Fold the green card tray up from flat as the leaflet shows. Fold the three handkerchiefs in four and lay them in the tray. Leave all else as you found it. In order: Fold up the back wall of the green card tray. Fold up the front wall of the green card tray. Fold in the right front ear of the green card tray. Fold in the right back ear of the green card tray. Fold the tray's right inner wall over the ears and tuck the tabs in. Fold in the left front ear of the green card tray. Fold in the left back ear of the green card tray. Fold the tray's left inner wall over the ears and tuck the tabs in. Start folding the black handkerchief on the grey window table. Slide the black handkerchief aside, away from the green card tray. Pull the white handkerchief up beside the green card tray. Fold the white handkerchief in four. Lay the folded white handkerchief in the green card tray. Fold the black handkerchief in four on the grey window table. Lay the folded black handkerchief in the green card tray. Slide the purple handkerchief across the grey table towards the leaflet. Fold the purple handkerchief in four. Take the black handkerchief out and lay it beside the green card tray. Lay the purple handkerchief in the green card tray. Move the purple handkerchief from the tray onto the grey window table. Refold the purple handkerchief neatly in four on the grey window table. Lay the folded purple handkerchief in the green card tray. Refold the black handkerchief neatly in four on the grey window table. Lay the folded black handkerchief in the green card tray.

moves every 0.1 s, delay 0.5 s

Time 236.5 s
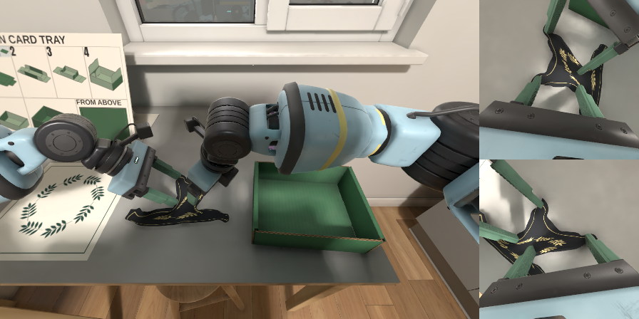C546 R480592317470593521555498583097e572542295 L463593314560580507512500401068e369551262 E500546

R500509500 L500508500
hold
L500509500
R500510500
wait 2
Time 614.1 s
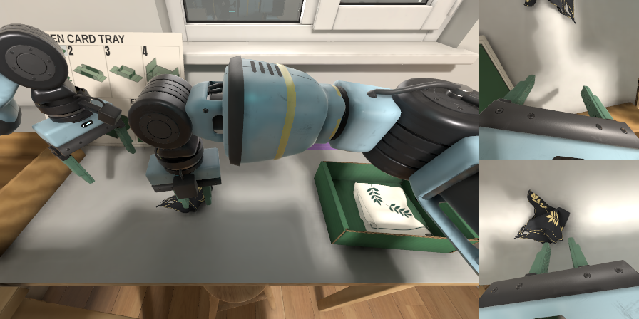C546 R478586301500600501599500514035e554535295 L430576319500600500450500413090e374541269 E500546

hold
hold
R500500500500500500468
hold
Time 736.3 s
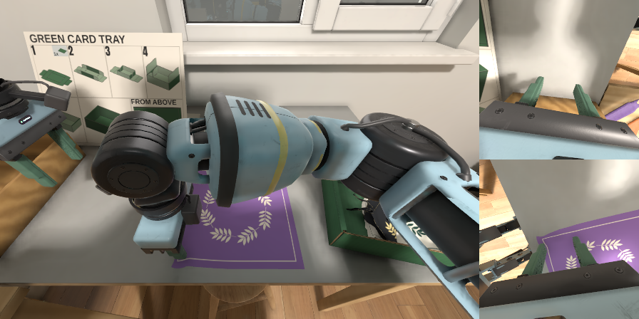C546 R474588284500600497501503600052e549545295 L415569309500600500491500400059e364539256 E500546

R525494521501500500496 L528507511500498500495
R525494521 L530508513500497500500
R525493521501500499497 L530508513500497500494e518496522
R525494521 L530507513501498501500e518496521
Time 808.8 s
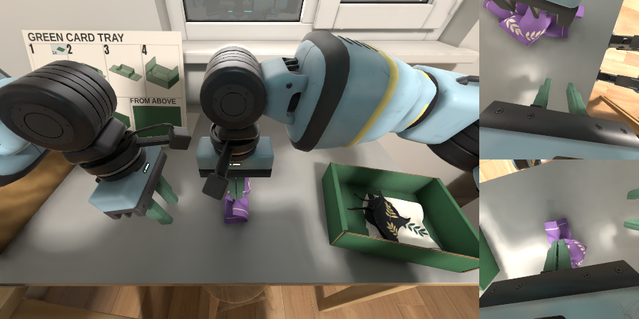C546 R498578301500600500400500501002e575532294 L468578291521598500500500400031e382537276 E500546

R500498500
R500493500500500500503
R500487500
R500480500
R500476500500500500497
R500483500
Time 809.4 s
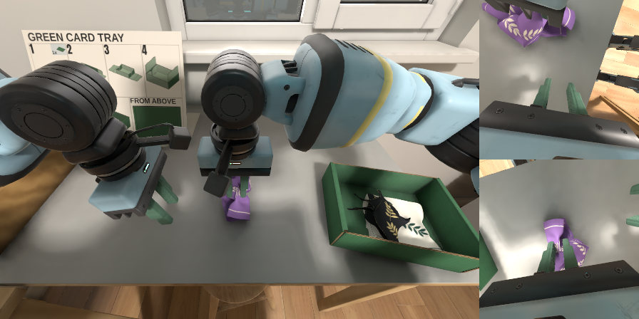C546 R498579302500600500400500501016e574532294 L468578291521598500500500400031e382537276 E500546

hold
hold
hold
R500500500
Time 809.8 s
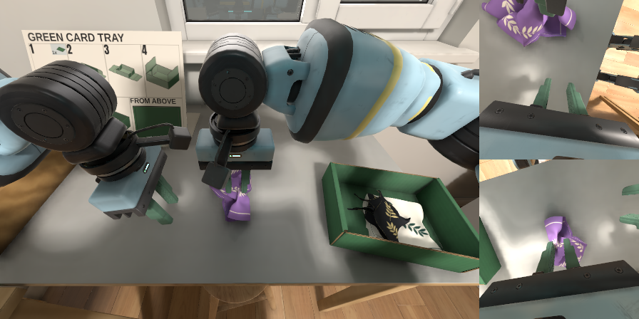C546 R498574302500600500400500501019e574530294 L468578291521598500500500400031e382537276 E500546

R500500500500500500503
hold
hold
R502500501500504500500e502496499
R504499501500508500500
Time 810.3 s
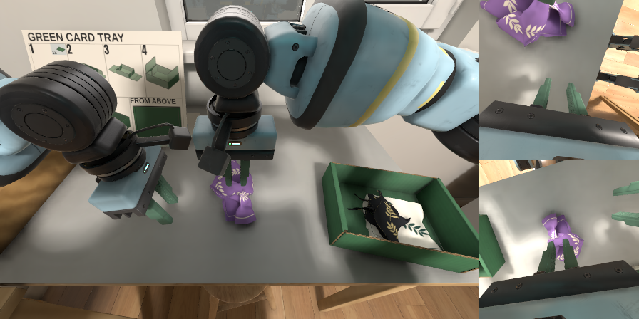C546 R498570302500600500400500500016e574528293 L468578291521598500500500400031e382537276 E500546

R506499502500512500500
R508499502500515500500
R509499503500517500500
R509499503500517500500
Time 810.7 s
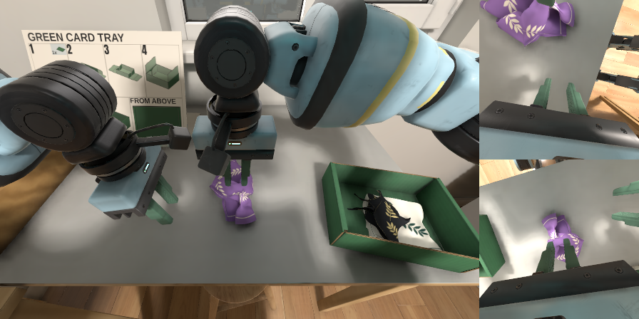C546 R498570302500600500400500500019e574528293 L468578291521598500500500400031e382537276 E500546

R509499502500517500500
R508499502500517500503e508495498
R508499503500517500500e508495497
R509499503500518500500e509496497
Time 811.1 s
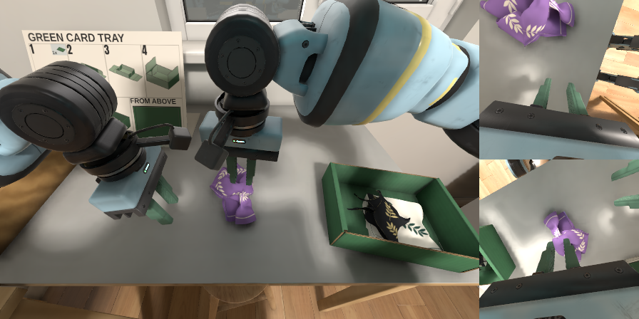C546 R501569303500600500402500521019e576526293 L468579291521598500500500400031e382537276 E500546

R509499502500517500500
R508500502500517500500
R508502503500517500500
R508503503500517500500
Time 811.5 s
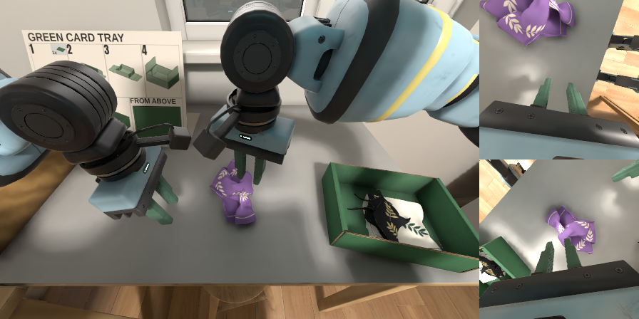C546 R504569304500600500409500542022e580525292 L468578291521598500500500400031e382537276 E500546

R507505502500517500500
R506506502500517500503
R506507502500517500500
R505508502500517500500e505499498
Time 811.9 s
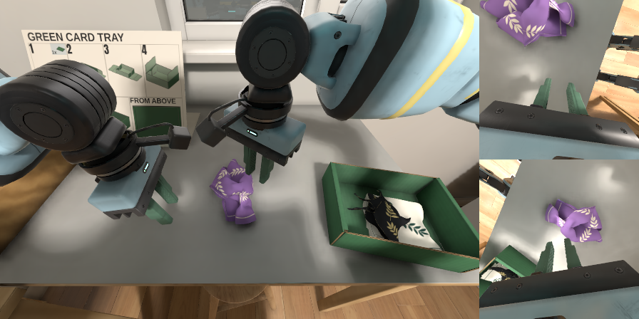C546 R509568305500600500426500567022e583524291 L468578291521598500500500400031e382537276 E500546

R505508502500517500500
R506507501500517500500
R506508501500517500500
R506508502500517500500
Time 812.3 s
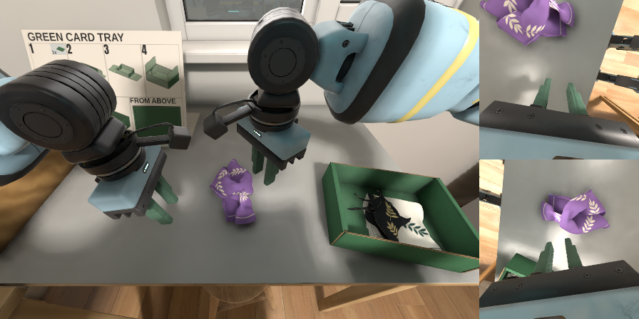C546 R512571306500600500446500584025e586525290 L468578291521598500500500400031e382537276 E500546

R506508503500517500500
R506507502500517500500
R504505501500513500500e505498498
R503504501500509500500
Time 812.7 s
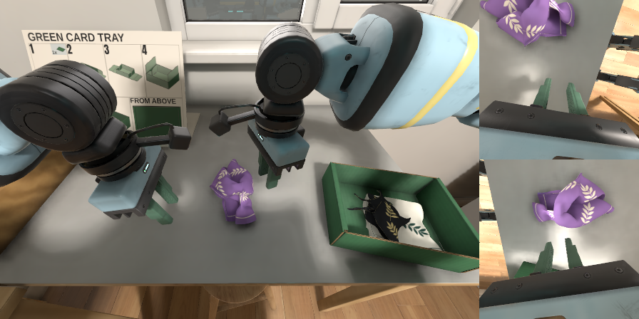C546 R514574306500600500469500595025e588525290 L468578291521598500500500400031e382537276 E500546

R501502501500505500500
hold
R500500500
hold
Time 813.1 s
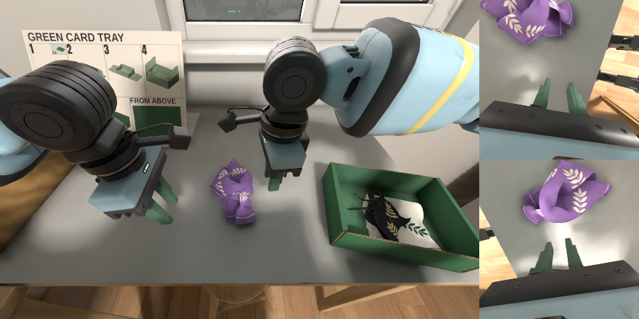C546 R517577307501600500494500600025e591527289 L468578291521598500500500400031e382537276 E500546

L500500501
L503501505500500501500
L506501511500500502497
L509502518500500504500
L511503522500500505500
L513504524500500505500
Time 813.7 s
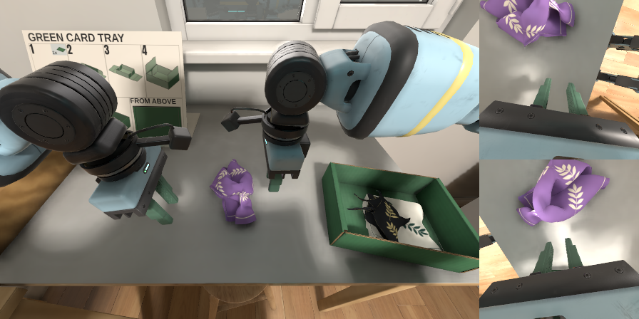C546 R517578308500600500500500600025e591527289 L468579291521598500500500400031e382537276 E500546

L513504525500500505500
L512505523500500505500
L512508521501500506497e524497513
L512511520501500506500e524497512
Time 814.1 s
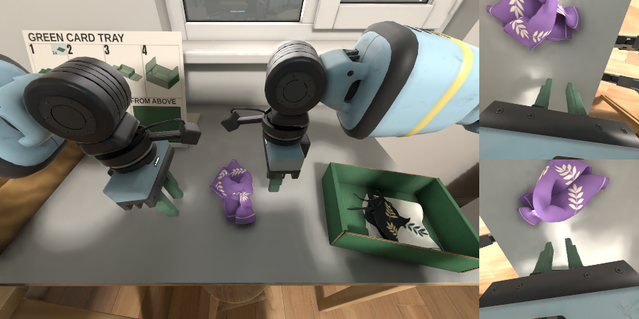C546 R517578308501600500500500600025e591527289 L471579296518598500500500400028e386537280 E500546

L512512518500500506500e524499511
L510512513500500505500
L507510508501500503500
L503506504
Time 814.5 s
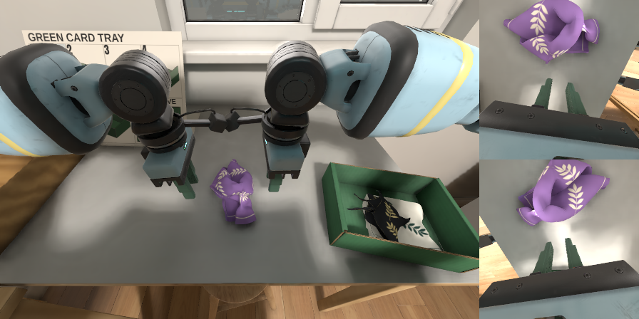C546 R517578308501600500500500600025e591527289 L476581306510599499500499400028e396536286 E500546

hold
L500500500500500500500
hold
L500501500
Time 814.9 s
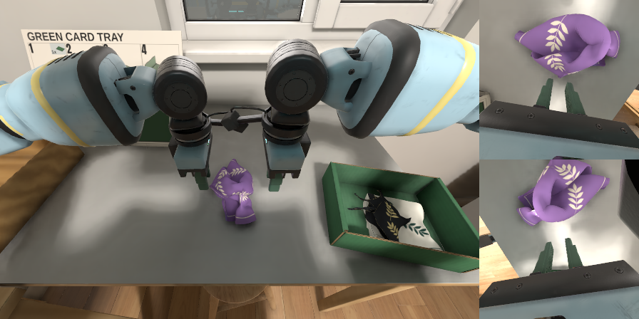C546 R517578307501600500500500600025e591526289 L481585313502600499500499400025e407535291 E500546

L501505500499500500500
L502509499498500500500
L502511499
L500511500
L500508500
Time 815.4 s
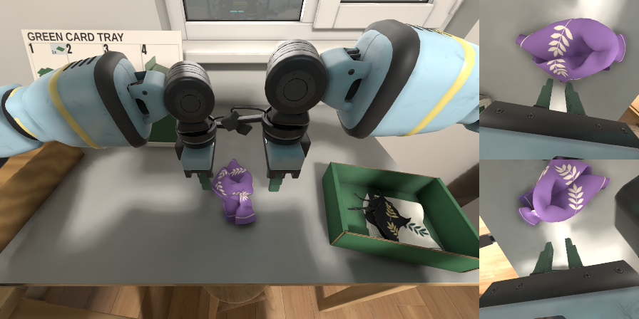C546 R517578308500600500500500600025e591526289 L482587315500600500500500400025e408536291 E500546

L500505500
L500502500500500500497
L500501500500500500509
hold
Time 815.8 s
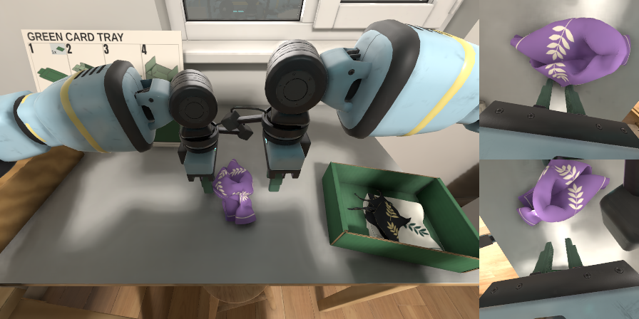C546 R517578307500600500500500600025e591526289 L483590314500600498500498400025e409538292 E500546

hold
hold
hold
hold
